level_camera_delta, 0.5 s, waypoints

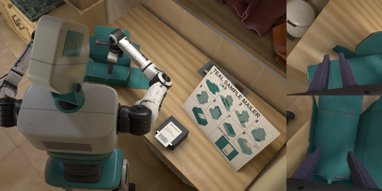R -143 1350 939, -17 98 3, 17 0 99, 64. L -337 1346 1040, 53 79 31, 85 -51 -14, 22. Base. Camera 1430, 2 87 49, 100 -2 0

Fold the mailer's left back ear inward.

R500565500500500500500 L543538563501500500478 B500500500
